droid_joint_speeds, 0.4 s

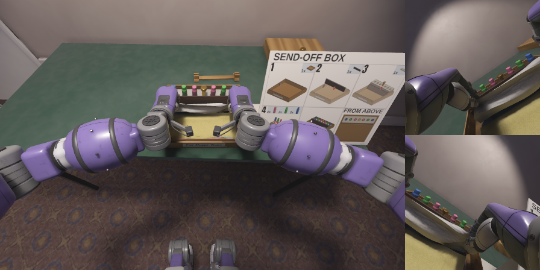R joints 66 41 -73 115 -20 -69 84, 558 -104 872, 56 0 -83, 83 0 56, 0, tips 16 34 124, 21 46 124, 7 45 124, -13 47 122. L joints 70 41 -77 114 -20 -70 87, 558 99 872, 56 -1 -83, -83 0 -56, 0, tips 16 -41 125, 24 -52 126, 3 -46 124, -13 -47 121. Torso joints 426. Base. Head 0 58. Camera 157 0 1294, 53 0 -85, 0 -100 0

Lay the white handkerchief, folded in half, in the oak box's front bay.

[-0.01, 0.01, 0.00, 0.04, 0.12, -0.04, -0.05, 1.00, 0.000, 0.000, 0.000, 0.000, 0.000, 0.000, 0.000, 0.000, 0.000, 0.000, 0.000, 0.000, 0.00, 0.01, 0.00, 0.05, 0.12, -0.06, -0.07, 1.00, 0.000, 0.000, 0.000, 0.000, 0.000, 0.000, 0.000, 0.000, 0.000, 0.000, 0.000, 0.000, 0.000, 0.000, 0.000, 0.000, 0.00, 0.00]
